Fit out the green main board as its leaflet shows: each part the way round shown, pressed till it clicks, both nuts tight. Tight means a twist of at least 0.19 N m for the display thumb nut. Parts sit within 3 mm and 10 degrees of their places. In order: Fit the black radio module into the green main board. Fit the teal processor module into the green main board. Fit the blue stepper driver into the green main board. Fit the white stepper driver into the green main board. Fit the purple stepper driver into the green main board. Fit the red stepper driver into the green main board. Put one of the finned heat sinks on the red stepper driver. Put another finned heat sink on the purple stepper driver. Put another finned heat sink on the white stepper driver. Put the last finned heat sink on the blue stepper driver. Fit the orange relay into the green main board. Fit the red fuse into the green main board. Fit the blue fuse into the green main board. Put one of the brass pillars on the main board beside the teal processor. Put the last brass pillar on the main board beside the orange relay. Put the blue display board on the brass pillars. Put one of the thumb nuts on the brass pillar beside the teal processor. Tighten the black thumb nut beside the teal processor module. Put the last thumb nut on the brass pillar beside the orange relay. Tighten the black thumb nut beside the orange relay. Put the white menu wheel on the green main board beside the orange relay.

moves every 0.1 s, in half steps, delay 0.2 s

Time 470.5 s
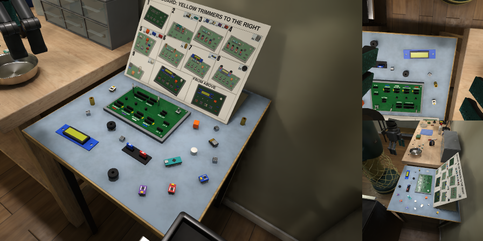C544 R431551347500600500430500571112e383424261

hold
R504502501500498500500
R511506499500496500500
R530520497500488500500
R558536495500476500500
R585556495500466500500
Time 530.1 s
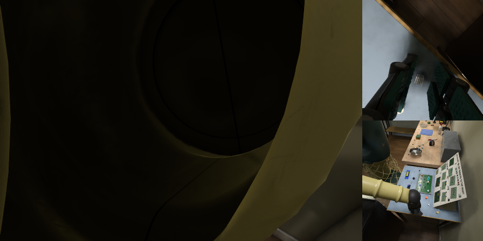C544 R537612340500600501489501401026e485497247

hold
R497498501
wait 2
R499500502
hold
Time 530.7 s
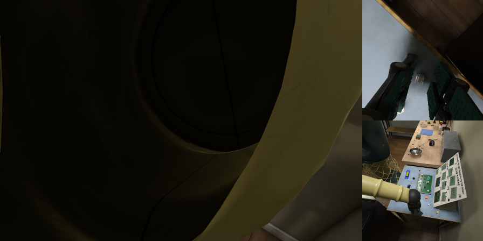C544 R536612340500600501489501401026e485497247

hold
R497502501
R497508501
R500516500
R500522500
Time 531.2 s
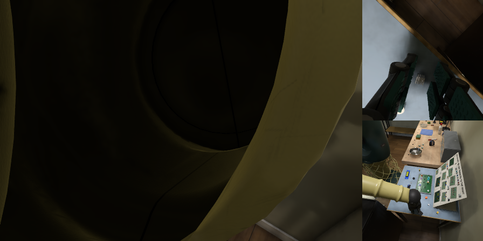C544 R537612341500600501489501401026e485497248

R500518500
R499510502
hold
R498500499
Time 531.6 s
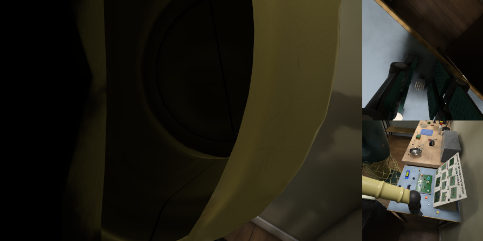C544 R537617341500600501489501401026e486499249

R498500499500500500474
hold
hold
hold
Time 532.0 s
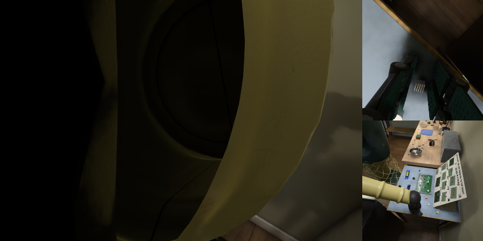C544 R536617341500600501489501401023e486499249

hold
hold
R497478503
R489456507500502500500
R462448522500508500500e487468500
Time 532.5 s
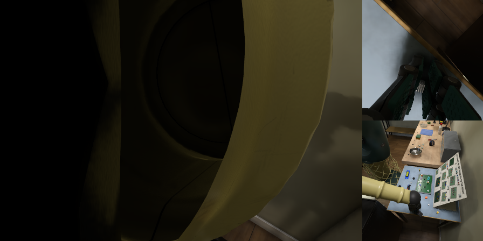C544 R536617341500600501489501401011e486499249

R433458540500514500500e485464514
R409478558500518500500e481458536
R394492566500520500500e480460552
R387498568499522502500e479460561
